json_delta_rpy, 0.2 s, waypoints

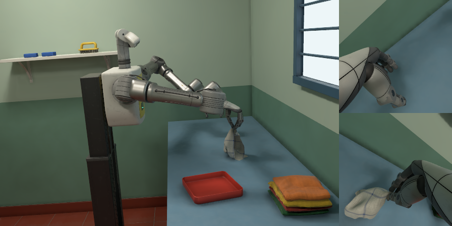R 613 27 993, 0 0 -100, 99 -17 0, 0, tips 18 44 133, 25 59 135, 7 62 135, -11 55 131. L 550 416 963, 0 0 -100, -100 4 0, 73, tips 11 -6 134, 25 -95 136, 7 -95 135, -11 -96 131. Base. Camera 312 -1725 1482, -2 98 -22, 100 1 -7

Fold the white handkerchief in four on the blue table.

{"right": {"position": {"x": 11.4, "y": 15.7, "z": 42.8}, "rotation": {"roll": 0.2, "pitch": 0.1, "yaw": 6.4}, "thumb": {"thumb_x": 0.0, "thumb_y": 7.7, "thumb_z": -2.5}, "index": {"index_x": -0.8, "index_y": -4.3, "index_z": -1.6}, "middle": {"middle_x": -0.3, "middle_y": -1.2, "middle_z": -0.6}, "ring": {"ring_x": 0.0, "ring_y": 0.9, "ring_z": 0.0}}, "left": {"position": {"x": -0.1, "y": 0.1, "z": 0.4}, "rotation": {"roll": 0.1, "pitch": 0.2, "yaw": -0.2}, "grip": 0.70, "thumb": {"thumb_x": 0.1, "thumb_y": 0.1, "thumb_z": 0.0}, "index": {"index_x": 0.0, "index_y": -0.2, "index_z": 0.0}, "middle": {"middle_x": 0.0, "middle_y": -0.2, "middle_z": 0.0}, "ring": {"ring_x": 0.0, "ring_y": -0.2, "ring_z": 0.0}}, "base": {"forward": 0.1, "left": 0.3, "turn_left": 0.0}}
